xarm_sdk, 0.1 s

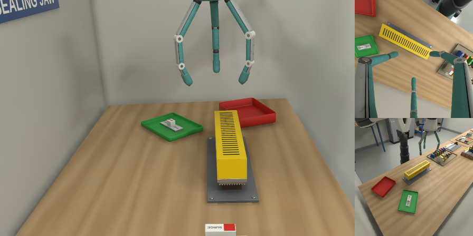R 532 -149 232, 0 0 -100, 0 100 0, 101, tips 0 -57 199, 50 28 199, -50 28 199. Base. Camera 508 583 429, 13 -92 -36, -99 -12 -7
arm.set_servo_cartesian([531.6, -148.8, 232.1, 179.9, -0.1, 179.9])
arm.set_gripper_position(492)
arm.move_thumb(0.0, -56.9, 199.4)
arm.move_index(49.5, 28.2, 199.4)
arm.move_middle(-49.5, 28.3, 199.4)
base.move(0.0, 0.0, 0.0)

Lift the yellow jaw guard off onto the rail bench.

arm.set_servo_cartesian([530.6, -160.4, 219.0, 179.8, -0.2, 162.8])
arm.set_gripper_position(495)
arm.move_thumb(0.0, -56.6, 199.6)
arm.move_index(49.9, 28.3, 199.3)
arm.move_middle(-49.9, 28.3, 199.3)
base.move(0.0, 0.2, 0.0)
